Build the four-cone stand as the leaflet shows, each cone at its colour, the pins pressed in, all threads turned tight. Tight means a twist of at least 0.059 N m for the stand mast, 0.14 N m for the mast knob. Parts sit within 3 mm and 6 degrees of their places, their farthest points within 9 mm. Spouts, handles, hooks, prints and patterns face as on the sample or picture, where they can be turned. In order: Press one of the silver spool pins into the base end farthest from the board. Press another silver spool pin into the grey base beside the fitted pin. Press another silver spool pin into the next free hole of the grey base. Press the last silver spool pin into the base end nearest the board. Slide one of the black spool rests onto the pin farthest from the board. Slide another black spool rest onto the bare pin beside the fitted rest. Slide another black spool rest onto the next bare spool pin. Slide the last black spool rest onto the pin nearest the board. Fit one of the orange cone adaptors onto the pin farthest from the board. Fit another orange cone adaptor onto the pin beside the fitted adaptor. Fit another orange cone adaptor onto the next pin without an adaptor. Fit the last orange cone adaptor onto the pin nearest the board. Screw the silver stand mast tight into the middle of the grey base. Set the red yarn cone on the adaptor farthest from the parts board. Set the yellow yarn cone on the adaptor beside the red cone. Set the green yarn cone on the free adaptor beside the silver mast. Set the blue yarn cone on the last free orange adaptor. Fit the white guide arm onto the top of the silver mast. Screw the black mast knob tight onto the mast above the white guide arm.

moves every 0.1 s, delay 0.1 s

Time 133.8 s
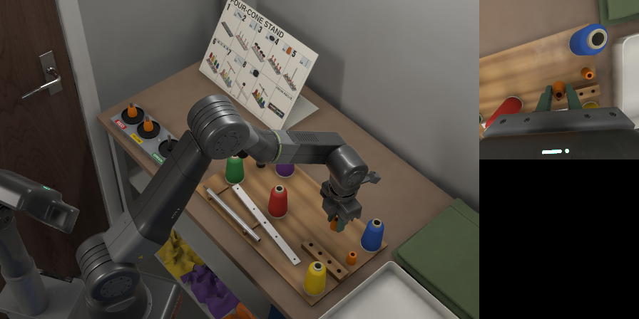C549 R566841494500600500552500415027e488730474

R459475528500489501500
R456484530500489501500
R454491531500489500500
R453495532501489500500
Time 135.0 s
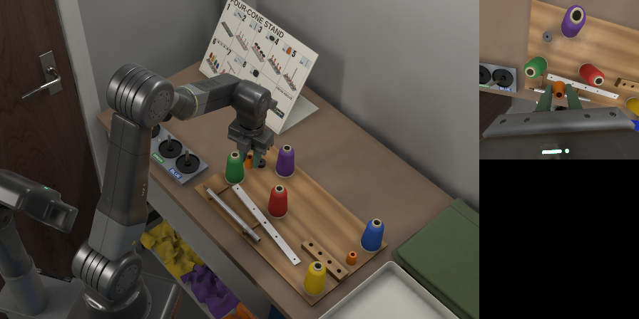C549 R508829534500600500587500451027e453718481

R453497532501489501500
R454498531501489501500
R454498531500489500500
R454498532500489500500
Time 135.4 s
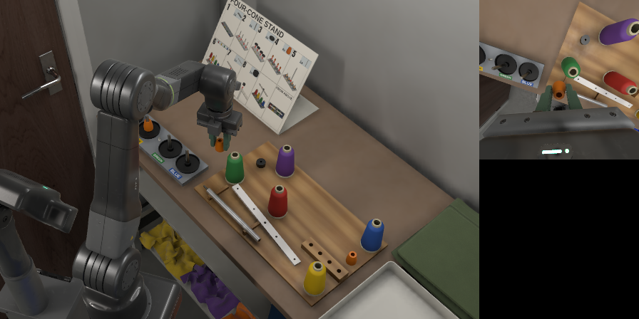C549 R488828548500600500594500466027e445718485

R454499532500489501500
R454502531501489501500
R454506530501489500500
R458513528501489500500
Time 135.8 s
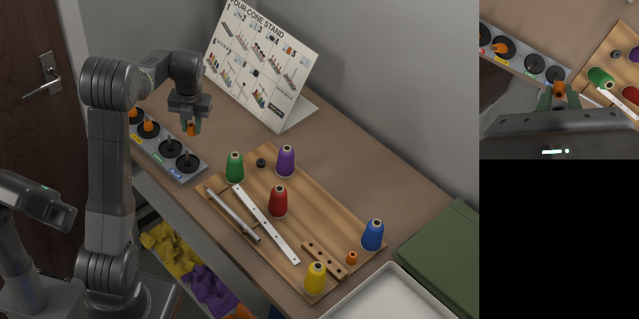C549 R468829562500600500598500482027e438720491

R464520525500490501500
R478522516
R490520506
R498512500501500500500
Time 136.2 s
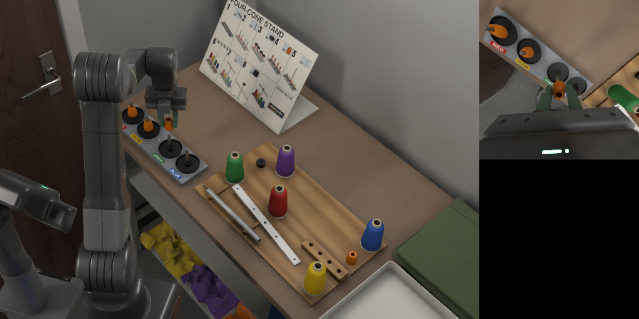C549 R455837571500600499600500493027e435725500

hold
hold
hold
R500499499
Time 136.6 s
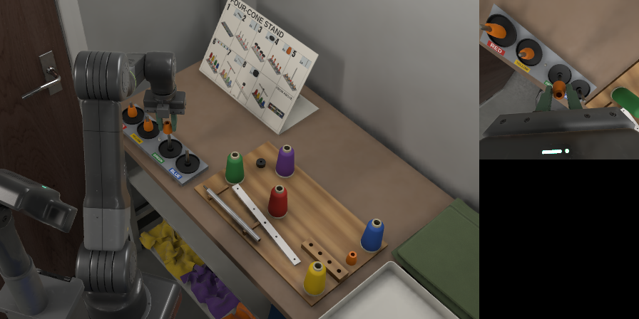C549 R455840571500600500600500493027e435725501

hold
hold
R501499498
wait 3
R500504500
R500508500
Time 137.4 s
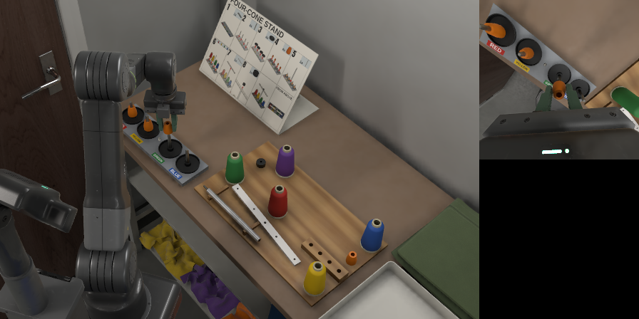C549 R455840571500600500600500493027e435725501

R500509499
R500509498
R500509499
R500510499
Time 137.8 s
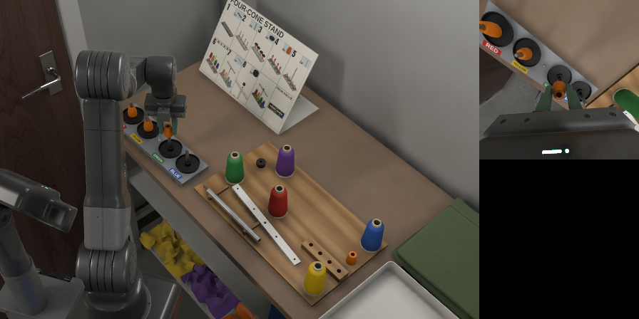C549 R455844571500600500600500493027e435726503

R500514499
R500518499
R500520499
R500519499
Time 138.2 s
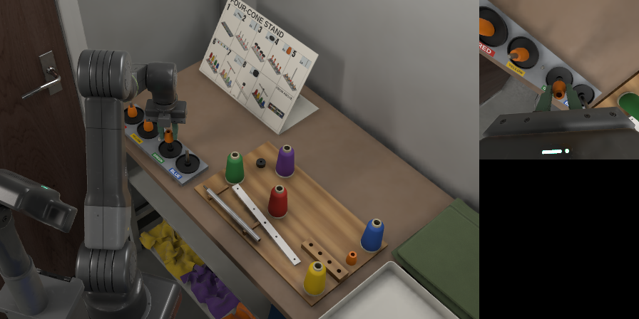C549 R455851571500600500600500493027e435729507

R500515499
R500510500
R500505499
hold
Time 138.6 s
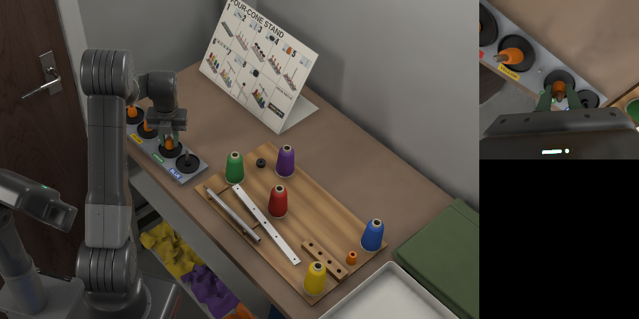C549 R455857571500600500600500493027e435731510

hold
R500500499500500500514
hold
hold
hold
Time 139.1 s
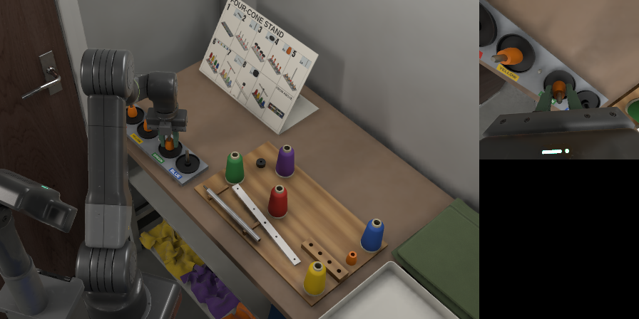C549 R455857571500600500600500493040e435731510

hold
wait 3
R500490499
R500479499
R501466499500501500500
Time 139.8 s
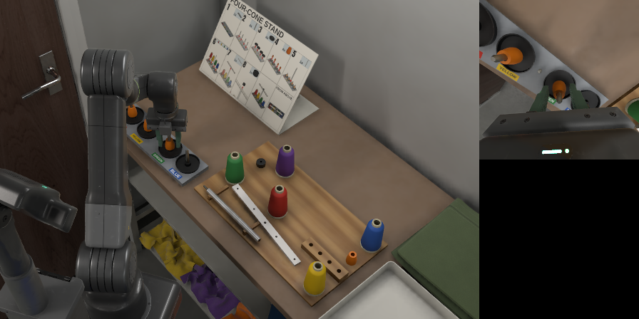C549 R455854571500600500600500493041e435730508

R503457497500503500500
R514458488500506500500
R527466478500509500500
R537477471500511500500
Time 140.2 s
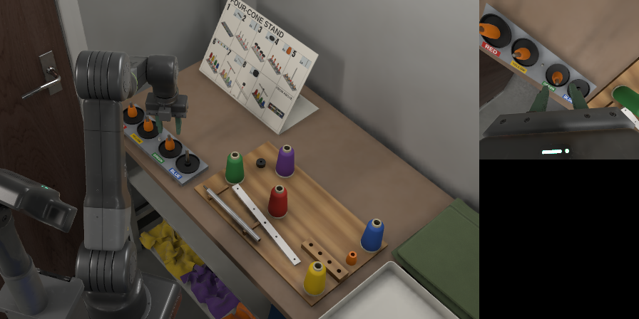C549 R460838568500600500599500487041e437722496

R541486468500511500500
R542493467500511500500
R542496466499511500500
R543498466499511500500
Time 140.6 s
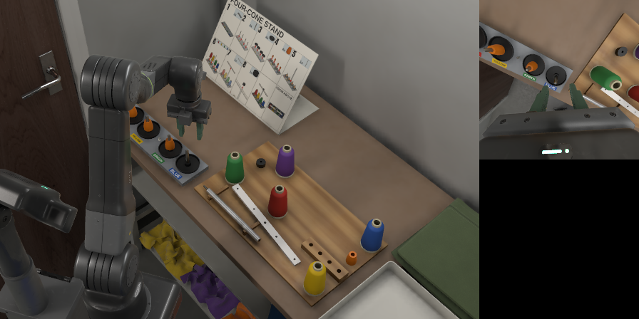C549 R477833555499600500596501470041e444719487

R543499466500511499500
R543499466500511499500
R542499466500511500500
R542500467500511500500
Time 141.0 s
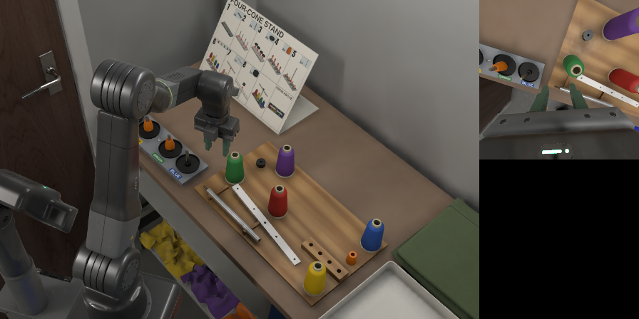C549 R496832540499600500589501455041e451718482

R542500467500511499500
R543499466499511499500
R543499466499511499500
R542499467500511500500
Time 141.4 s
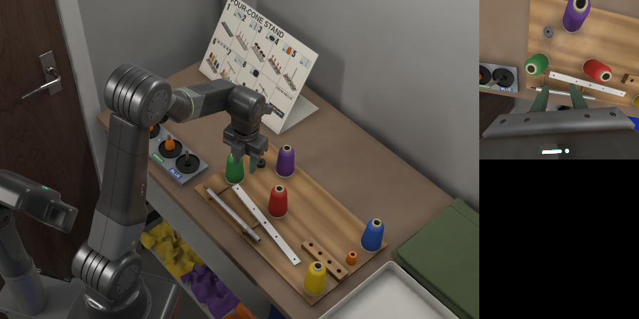C549 R515832526499600500581501441041e459718478

R542499467500511500500
R542500466500511499500
R542500466499511499500
R542499467499511499500
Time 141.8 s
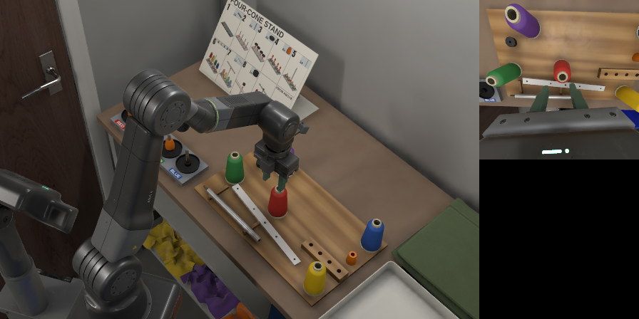C549 R533832512499600501570501428041e468720475

R542499467500511500500
R541500466500511500500
R542500466500512499500
R541502467500512499500
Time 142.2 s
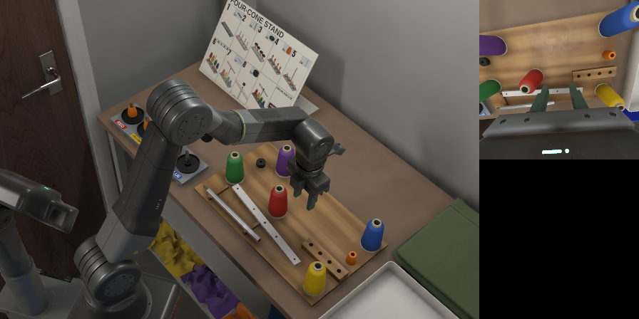C549 R552833497499600500557501418041e480724472

R541504467500511499500
R541509468499511500500
R539515469499511500500
R532525474500510499500
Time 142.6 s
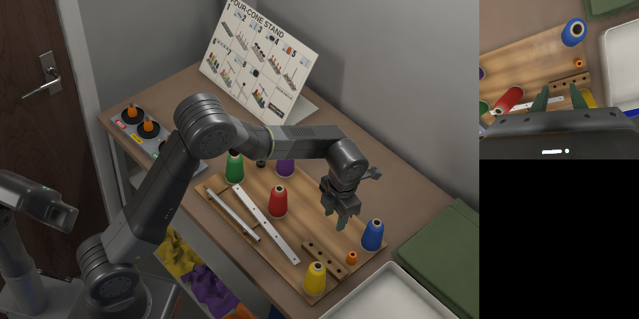C549 R570836484499600500542501409041e493732468

R524531480500509499500
R513529489
R504522496500502499500
R499511499
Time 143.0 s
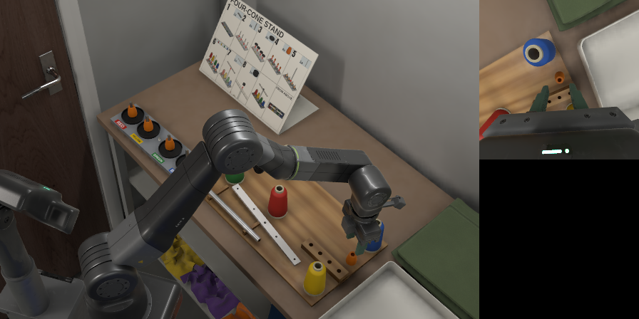C549 R579848476499600500532500405041e502739468

R499503500
R499499500500500500500
R499499500
R499500500
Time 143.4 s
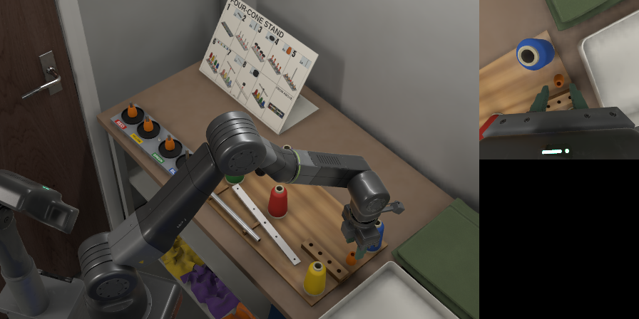C549 R579850476500600500532500405041e503739468

R499507500
R499515500
R499522500
R499523500
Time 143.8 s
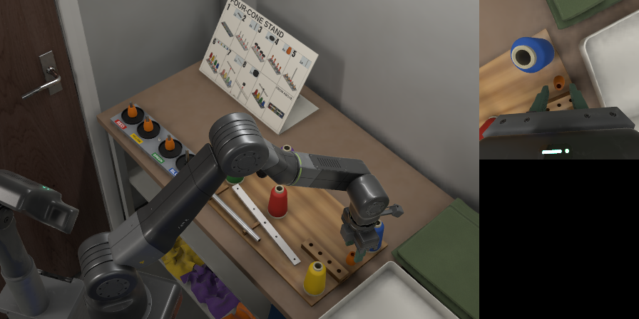C549 R579856477500600500532500405041e505742469

R499518499
R499512499
R499506499
hold
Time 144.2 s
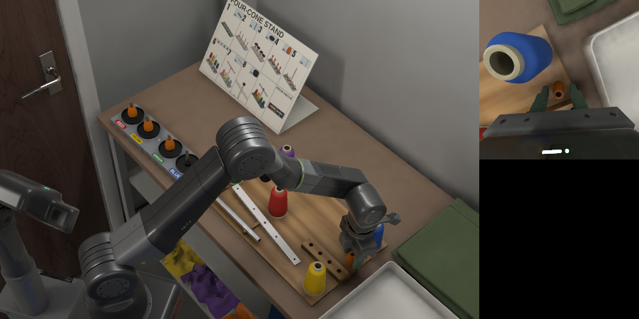C549 R579862476500600500532500405041e508745470

hold
hold
R499499500
hold
R498499501
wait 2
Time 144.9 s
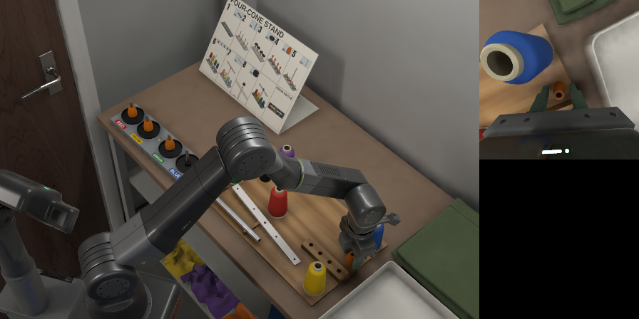C549 R579862477500600500532500405041e507745470

hold
R499499500500500500483
hold
hold
hold
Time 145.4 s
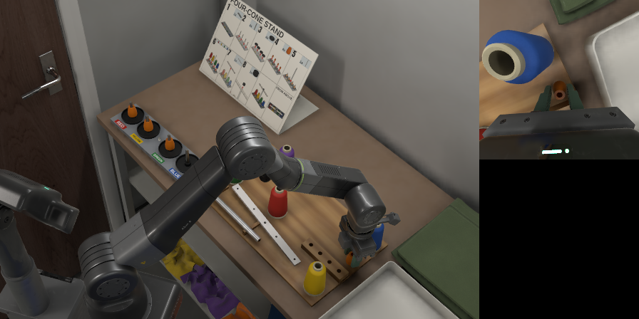C549 R579862477500600500532500405026e507745470

hold
hold
R499499499500500500496
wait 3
R499490500
R498479500500499500500
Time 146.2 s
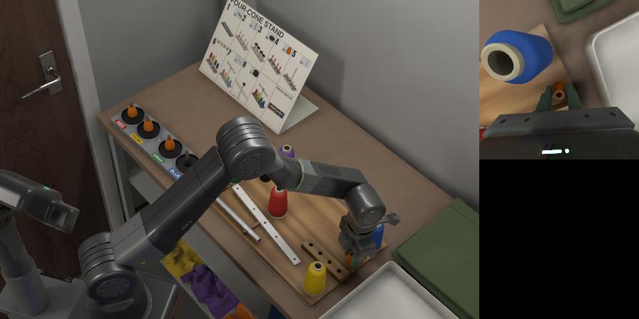C549 R579861477500600500532500405026e507744470

R495466502500496500500
R491458506500493500500
R480458514500491500500
R469464522500489500500
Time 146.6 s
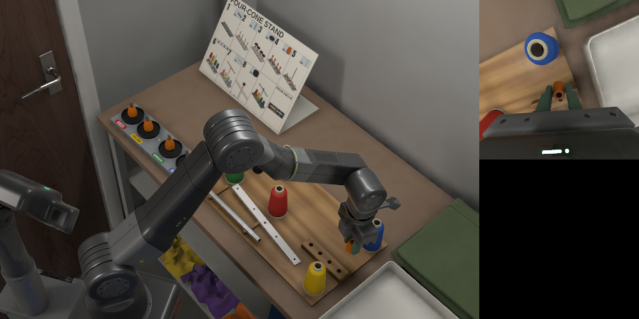C549 R575845480500600500540500408026e498736469

R462472527500489500500
R458480529500489500500
R456486531500489500500
R456489531500489501500
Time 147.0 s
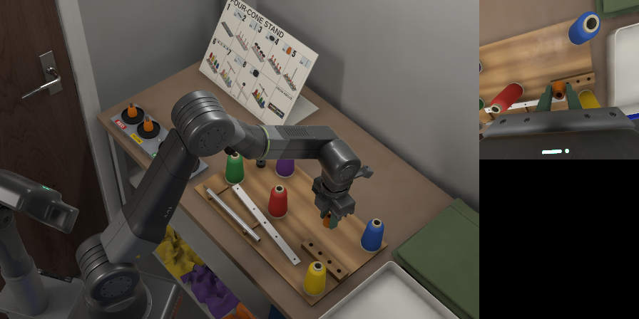C549 R558836492500600500555500416026e483726471

R456491531500489501500
R455492532500489500500
R454493532501489500500
R455493531501489500500
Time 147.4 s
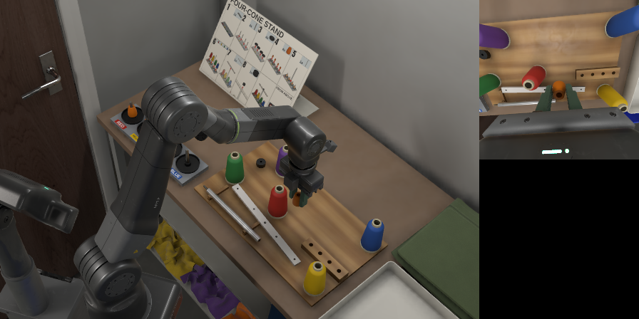C549 R539832506500600500568500427026e470720474

R456493531500489501500
R455493532500489501500
R455493532500489500500
R455492532501489500500
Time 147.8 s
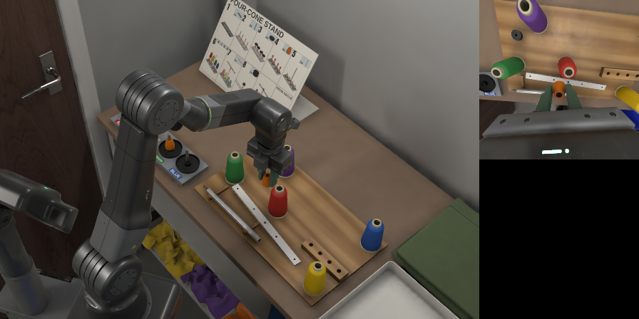C549 R520830520500600499579499439026e459717475

R455493531501489501500
R456493531500489501500
R456493532500489500500
R455493532500489500500
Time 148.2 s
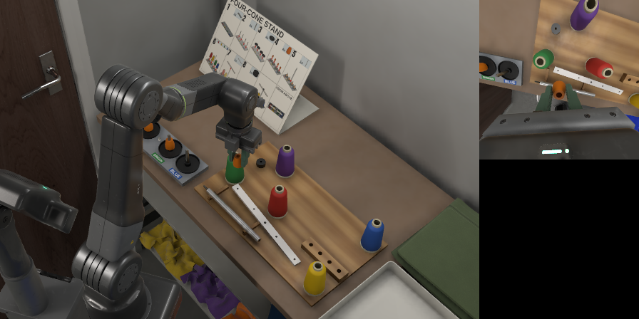C549 R501827534500600499588499453026e450716477

R455495531501489501500
R456498531501489501500
R456502532500489500500
R457508531500489500500
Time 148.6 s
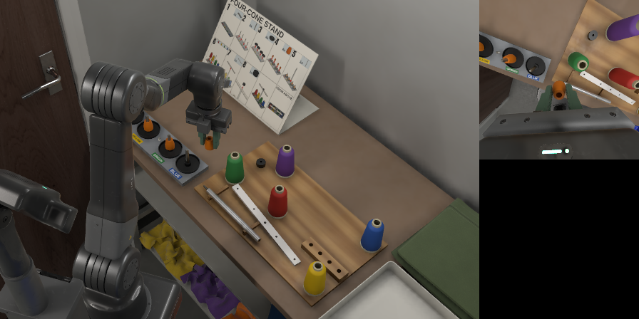C549 R482826548500600499595499468026e443716481

R463519526501489501500
R472528520501491501500
R484529511500495500500
R494523503500498500500
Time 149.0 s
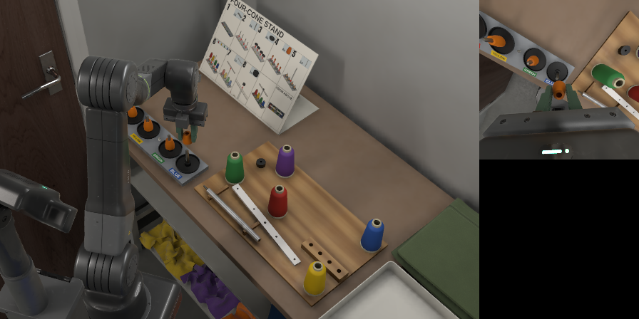C549 R469836557500600499598500481026e440720491

R499512499
hold
hold
hold
hold
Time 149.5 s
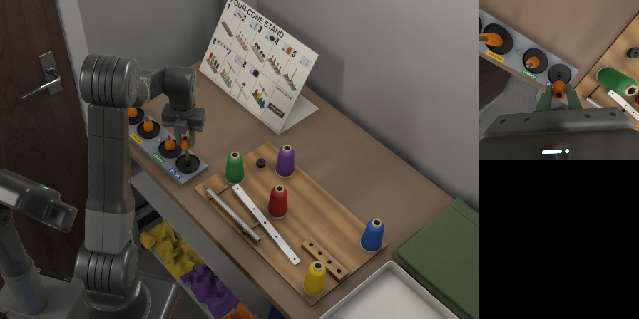C549 R469840557500600500598500481026e440721493

hold
R501499498
hold
hold
hold
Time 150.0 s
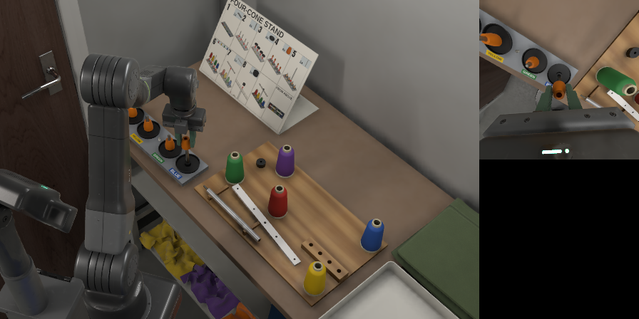C549 R469840557500600500598500481026e440721492

R500504499
R500508499
R500509499
R499509499
R499509499
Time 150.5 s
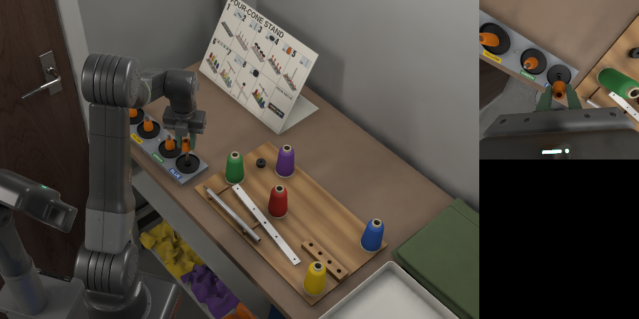C549 R469843557500600500598500481026e441722495

R500510499
R500514499
R500518499
R500520499
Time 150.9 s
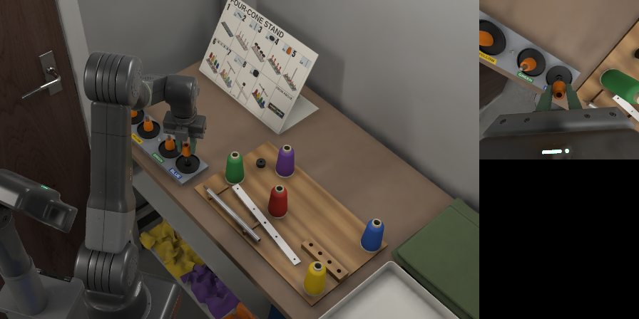C549 R469849557500600500598500481026e442724499

R500519499
R500515499
R500510499
hold
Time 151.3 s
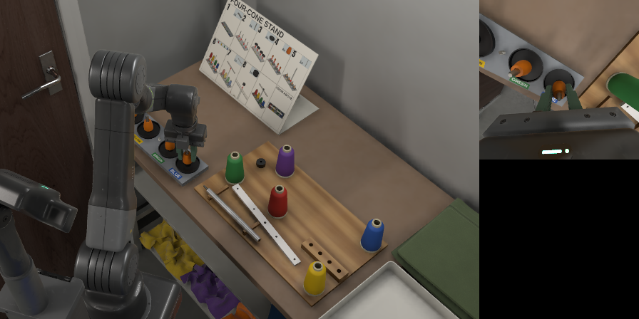C549 R469856557500600499598500481026e442727503

R499501499
hold
hold
R500500499500500500514
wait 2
